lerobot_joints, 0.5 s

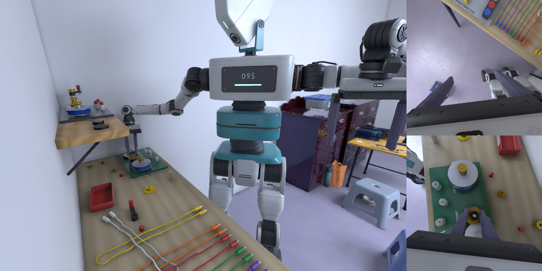R joints -49 34 79 67 77 -96 75, 19 -669 56, 35 21 -91, 52 -86 0, 34. L joints 99 72 -79 123 -76 105 -127, 349 311 318, 0 0 -100, 0 -100 0, 128. Torso joints 389. Base. Camera 935 51 515, -91 -27 -32, -28 96 -3
{"right_j1.pos": -49.0, "right_j2.pos": 33.9, "right_j3.pos": 78.7, "right_j4.pos": 67.4, "right_j5.pos": 77.5, "right_j6.pos": -95.9, "right_j7.pos": 75.0, "right_grip.pos": 26, "left_j1.pos": 99.2, "left_j2.pos": 72.3, "left_j3.pos": -78.8, "left_j4.pos": 123.4, "left_j5.pos": -76.3, "left_j6.pos": 105.0, "left_j7.pos": -126.8, "left_grip.pos": 100, "t1.pos": 388.8, "forward.pos": 0.0, "left.pos": 0.0, "turn_left.pos": 0.0}

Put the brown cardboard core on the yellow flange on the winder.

{"right_j1.pos": -48.3, "right_j2.pos": 34.0, "right_j3.pos": 77.9, "right_j4.pos": 66.3, "right_j5.pos": 77.1, "right_j6.pos": -95.1, "right_j7.pos": 74.3, "right_grip.pos": 36, "left_j1.pos": 99.2, "left_j2.pos": 72.3, "left_j3.pos": -78.8, "left_j4.pos": 123.4, "left_j5.pos": -76.3, "left_j6.pos": 105.0, "left_j7.pos": -126.8, "left_grip.pos": 100, "t1.pos": 388.8, "forward.pos": 0.0, "left.pos": 0.0, "turn_left.pos": 0.0}
